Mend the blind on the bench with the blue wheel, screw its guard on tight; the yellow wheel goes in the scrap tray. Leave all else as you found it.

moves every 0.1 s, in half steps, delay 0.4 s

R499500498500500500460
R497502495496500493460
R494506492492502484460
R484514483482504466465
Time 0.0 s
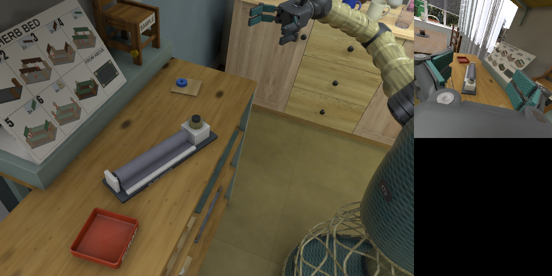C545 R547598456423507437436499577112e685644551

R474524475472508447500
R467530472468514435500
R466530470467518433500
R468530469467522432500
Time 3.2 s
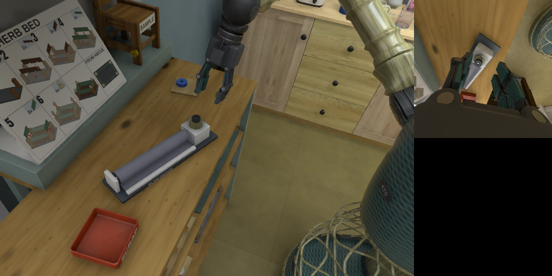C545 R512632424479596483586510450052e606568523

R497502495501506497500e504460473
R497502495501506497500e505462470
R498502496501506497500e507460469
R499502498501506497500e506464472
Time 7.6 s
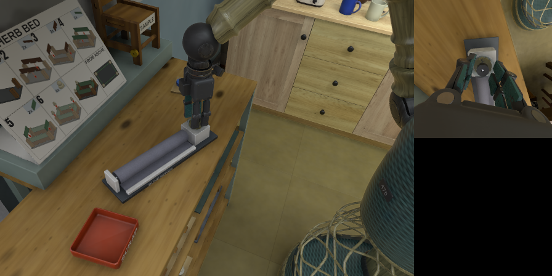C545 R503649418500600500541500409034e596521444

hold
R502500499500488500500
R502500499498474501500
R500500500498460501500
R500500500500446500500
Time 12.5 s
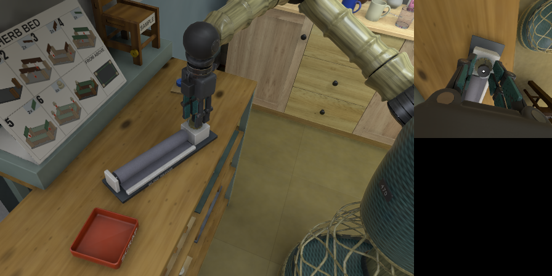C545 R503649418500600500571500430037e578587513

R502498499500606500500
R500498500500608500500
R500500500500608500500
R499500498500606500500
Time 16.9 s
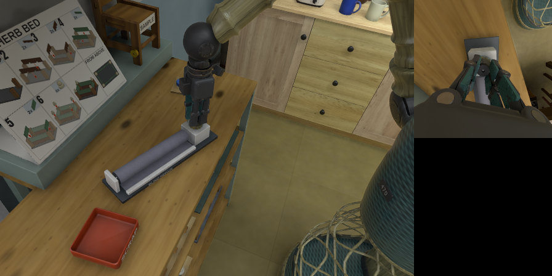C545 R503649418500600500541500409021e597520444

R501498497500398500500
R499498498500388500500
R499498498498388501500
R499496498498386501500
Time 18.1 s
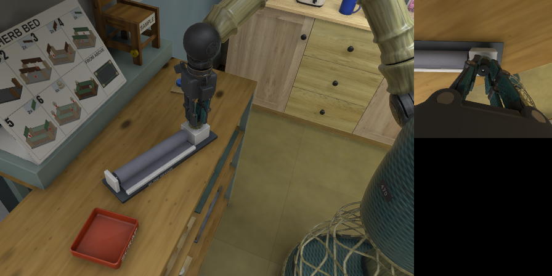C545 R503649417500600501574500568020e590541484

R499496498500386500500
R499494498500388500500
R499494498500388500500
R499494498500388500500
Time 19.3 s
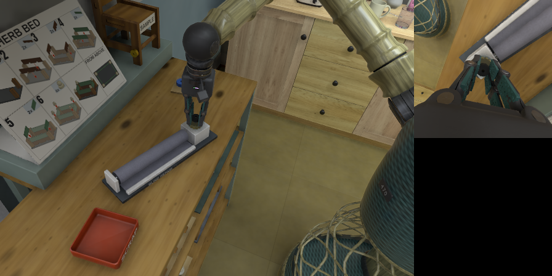C545 R503649418500600501400500494020e582570506

R500494496500392500500
R501494497500394500500
R501492497500394500500
R501492497500394500500
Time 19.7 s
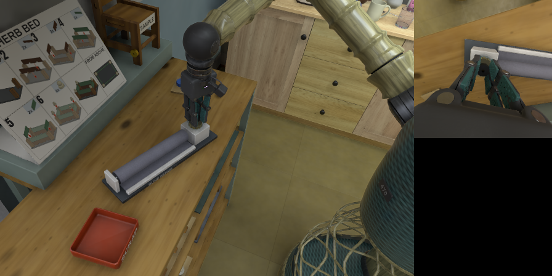C545 R503649417500600501435500424020e580577509

R501492497500394500500
R501492497500392500500
R501492497500396500500
R501492497500428500500
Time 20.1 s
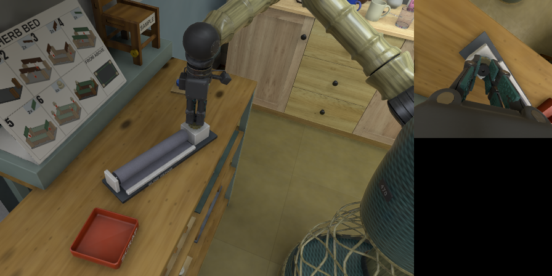C545 R503649417500600500507500400020e579582511

R501492497500470500500
hold
hold
R501492497500500500517
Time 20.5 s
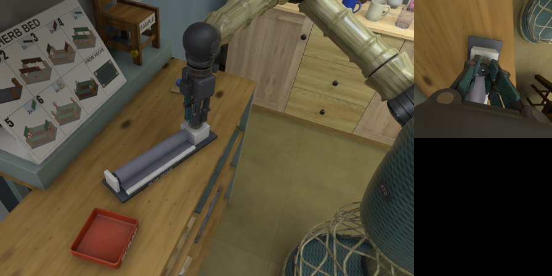C545 R503649417500600500570500428020e578586512

hold
hold
hold
R500502500500518500500
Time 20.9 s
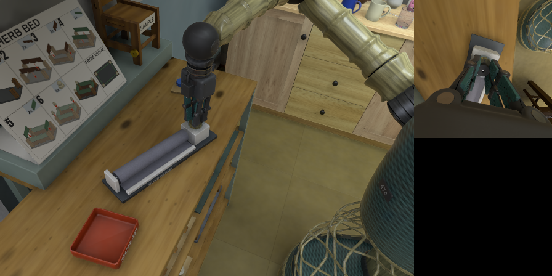C545 R503649417500600500572500430021e578587512

R500502500500558500500
R502500499500592500500
R502500499500604500500
R500500500500606500500
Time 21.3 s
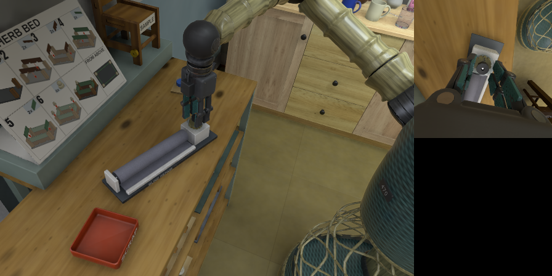C545 R503648417500600500568500427037e578586512

R500500500499606498500e506480495
R499498498499606498500
R499500498500608500500
R502500499500608500500
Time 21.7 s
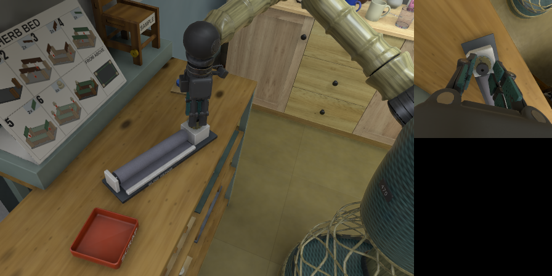C545 R503649417500600500503500400037e579581511

R502498499500606500500
R500498500500606500500
R499498498500606500500
R502500499500606500500
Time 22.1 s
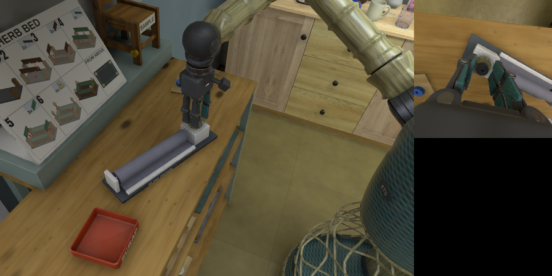C545 R503649417500600500430500428037e581576509

R500500500500606500500
R500500500499606498500
R499498498499608498500
R501498497500610500500
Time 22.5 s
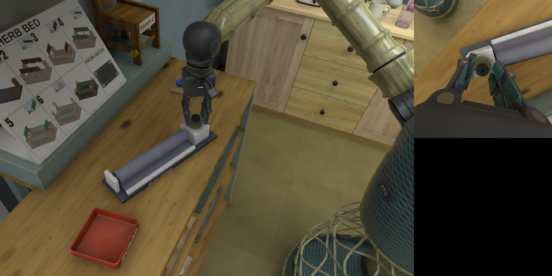C545 R503649417500600500400500499037e582569506

R502498499500612500500
R502500499500612500500
R500500500502612499500
R499500498502610499500
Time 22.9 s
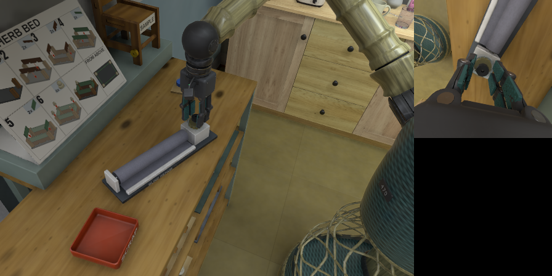C545 R503649417500600500430500571037e584561501

R501498497500610500500
R502498499500612500500
R500500500500612500500
R499500498500612500500
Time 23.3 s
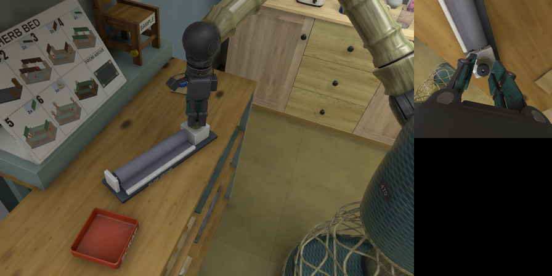C545 R503649417500600500505500600037e587552494

R501498497500612500500
R502498499500612500500
R500498500500612500500
R500500500502610499500
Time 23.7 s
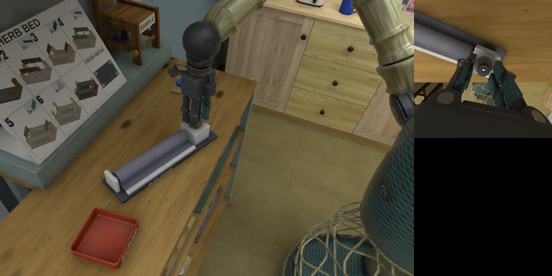C545 R503649417500600500577500563037e590541485

R502500499501610497500
R501500497500612500500
R500498500500604500500
R500498500500590500500
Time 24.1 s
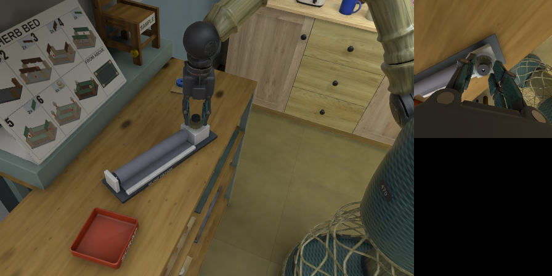C545 R503649418500600500599500486037e593531470

R500500500500580500500e509472414
R500500500500552500500
R501498497502520499500
hold
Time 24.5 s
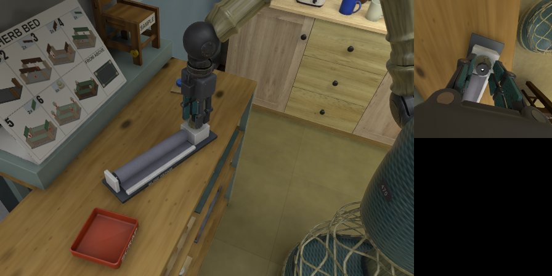C545 R503649418500600500562500421037e596523453

R500502500500500500463
hold
hold
hold
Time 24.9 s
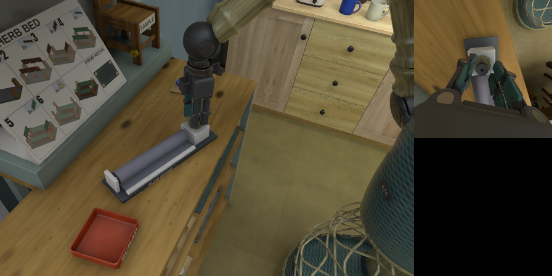C545 R503649418500600500541500409037e597520444

R499498498500496500500
R499498498500462500500
R499498498498418501500e493520569
R499498498498394501500
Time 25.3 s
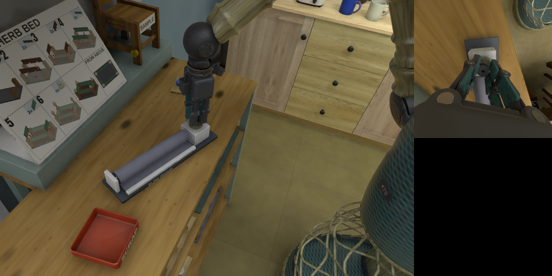C545 R503649418500600500541500409021e597520444

R499498498498388501500
R499498498498386501500
R499498498498386501500
R499498498498388501500
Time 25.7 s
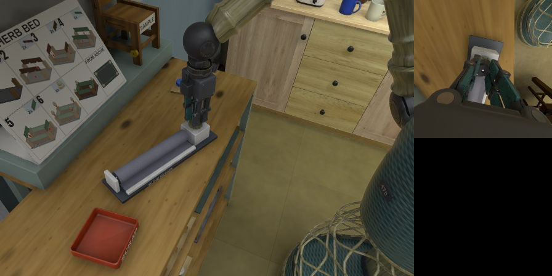C545 R503649418500600501579500439021e595524455

R499498498498388501500
R499496498498386501500
R499496498498386501500
R499496498498388501500
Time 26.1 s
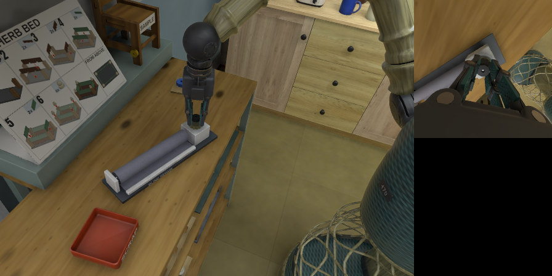C545 R503649418500600501598500518021e592534474

R499496498498388501500
R499496498500388500500
R499496498500388500500
R499496498498388501500
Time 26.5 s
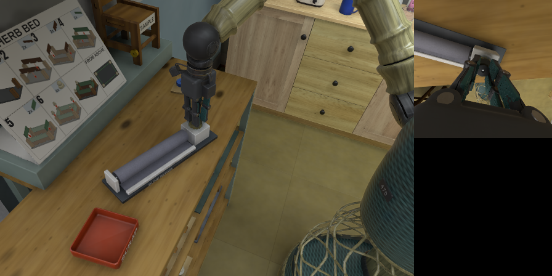C545 R503649418500600500553500585021e589545489

R499496498498388501500
R499496498500388500500
R499496498500388500500
R499496498500390500500
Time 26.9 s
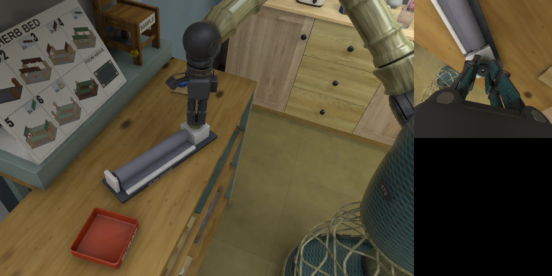C545 R503649417500600500473500596021e586556498

R499496498500392500500
R499496498500394500500
R499496498500394500500
R499494498500394500500
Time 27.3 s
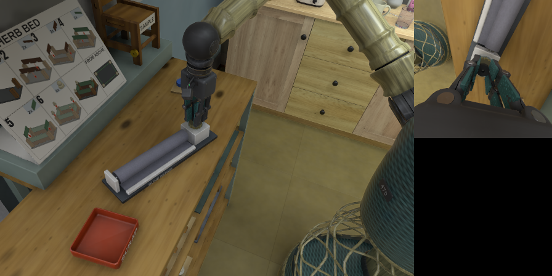C545 R503649417500600500411500545021e583565504

R499494498500394500500
R499494498500394500500
R499494498500392500500
R499494498500392500500
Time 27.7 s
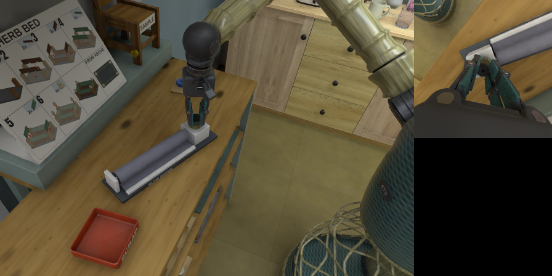C545 R503649417500600500405500468021e581572507

R501494497500394500500
R501494497500394500500
R501494497500394500500
R501494497500394500500
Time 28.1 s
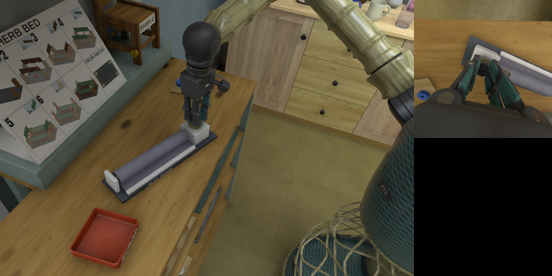C545 R503649417500600500456500410021e580579510

R501494497498394501500
R501494497498402501500
R501494497500440500500
hold
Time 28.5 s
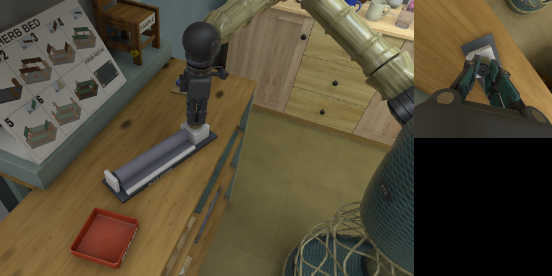C545 R503649417500600500533500406021e578584511

hold
R501494497500500500516
hold
hold
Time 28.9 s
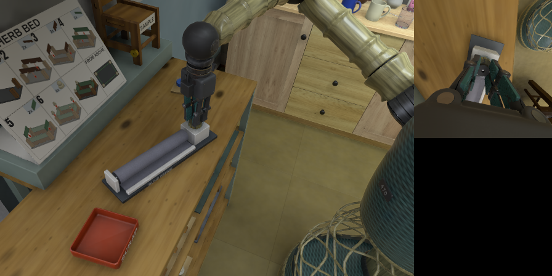C545 R503649417500600500571500430021e578587512

hold
hold
R500502500500528500500
R500500500500570500500
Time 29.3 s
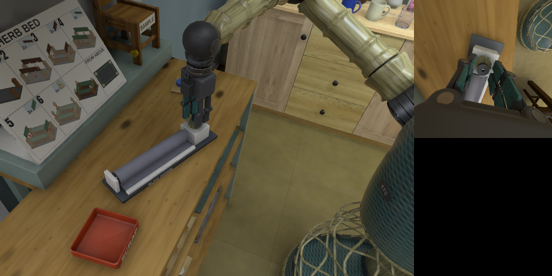C545 R503648417500600500572500430037e578586512

R502498499500598500500
R502498499500606500500
R500500500500606500500
R500500500500606500500
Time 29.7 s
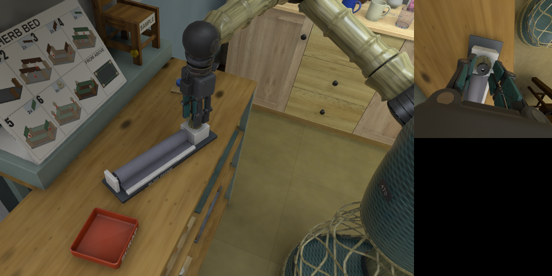C545 R503648417500600500553500415037e578585512

R499500498500606500500
R501498497500608500500e505480493
R500498500500608500500
R500500500500606500500
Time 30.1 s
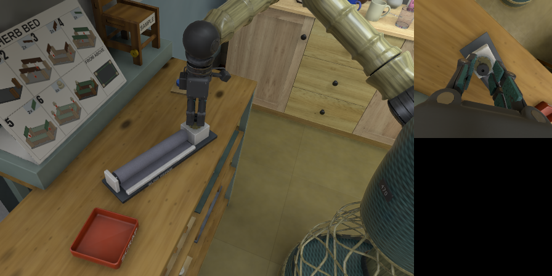C545 R503648417500600500477500403037e580579510

R500500500500606500500
R501498497500606500500
R501498497500606500500
R500500500500606500500
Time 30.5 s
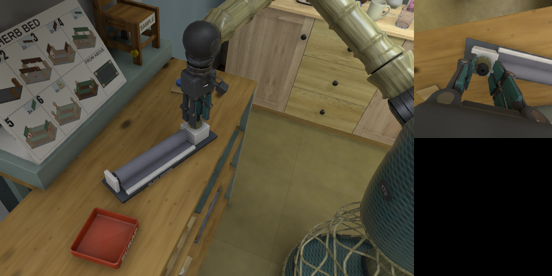C545 R503649417500600500415500448037e581574508

R500500500500606500500
R502500499500608500500
R501498497500610500500
R500498500500612500500
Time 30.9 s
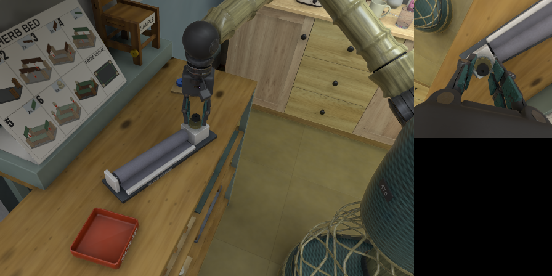C545 R503649417500600500403500524037e583567505

R500498500500612500500
R499498498500612500500
R501500497500612500500
R501500497500612500500
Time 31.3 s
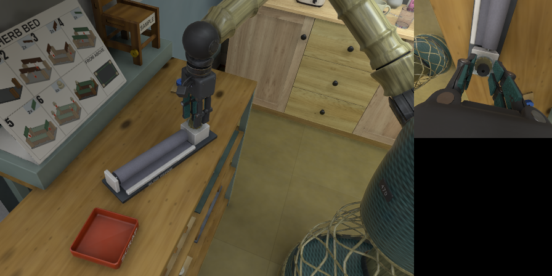C545 R503649417500600500451500587037e585559500

R502498499500612500500e516446453
R500498500500610500500
R499498498500612500500
R499500498500612500500
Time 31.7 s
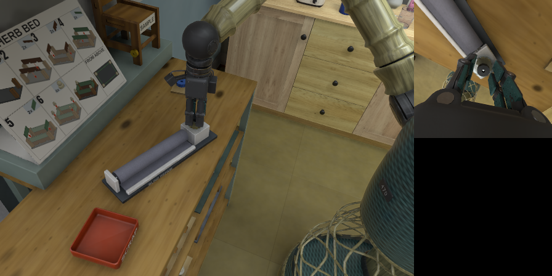C545 R503649417500600500532500595037e588549493

R500500500500612500500
R502500499501610497500e517448424
R502498499501610497500
R501498497500612500500
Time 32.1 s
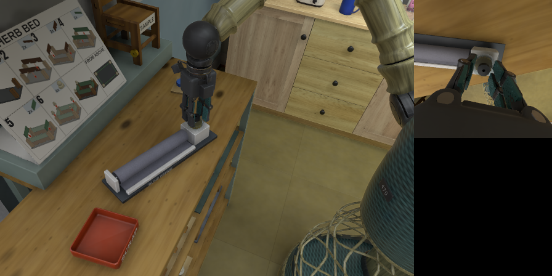C545 R503649417500600500592500540037e591538481

R499500498500610500500
R500500500502598499500
R500500500502586499500
R502498499500574500500e510474420
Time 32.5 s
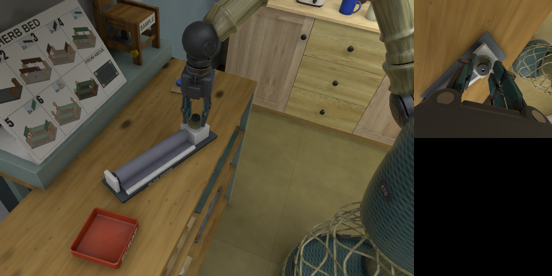C545 R503649418500600500591500460037e594528464

R502498499500544500500
hold
hold
R500500500500498500463
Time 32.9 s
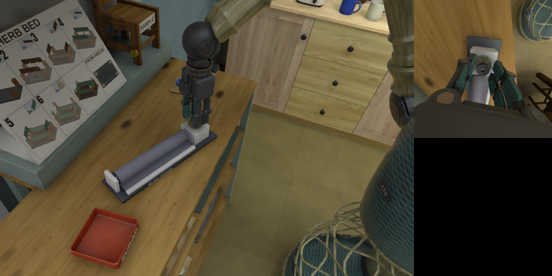C545 R503649418500600500547500412037e597521447

hold
R499500498500500500500
R499500498
R499500498500490500500
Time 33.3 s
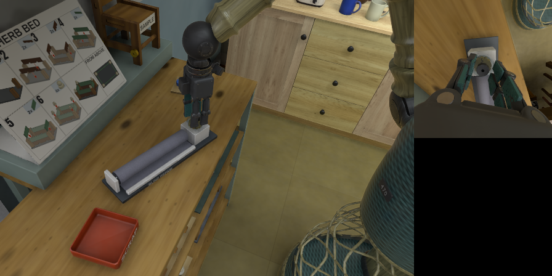C545 R503649418500600500541500409036e597520444

R499500498500448500500
R499500498498408501500
R499500498498390501500
R499500498498388501500
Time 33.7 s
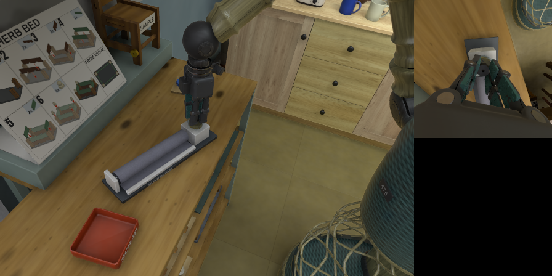C545 R503649418500600500544500410021e597520445

R499500498498388501500
R499500498498386501500e485546584
R499500498498386501500
R499498498498388501500
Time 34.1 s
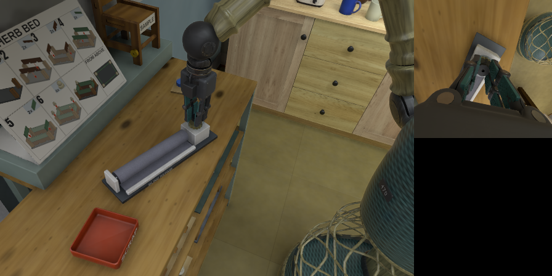C545 R503649418500600501593500462021e594527463

R497498499498388501500
R497498499498386501500
R497498499498386501500
R499498498498388501500
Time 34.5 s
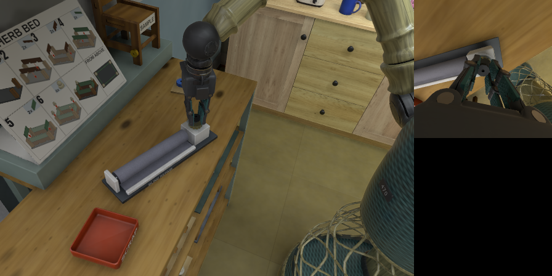C545 R503649418500600501590500543021e591537479

R499498498498388501500
R499498498498388501500
R500498500500388500500
R498498501500386500500
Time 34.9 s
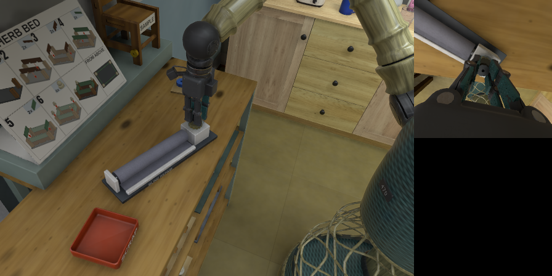C545 R503649418500600501529499596021e588549492

R500498500500388500500
R500498500500388500500
R499498498500390500500
R500498500500392500500
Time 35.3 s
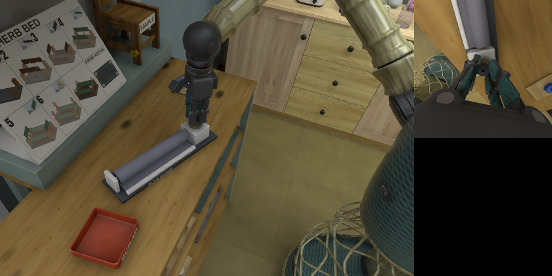C545 R503649417500600501448500585021e585559500

R500498500500394500500
R500496500500394500500
R500496500500394500500
R500496500500394500500
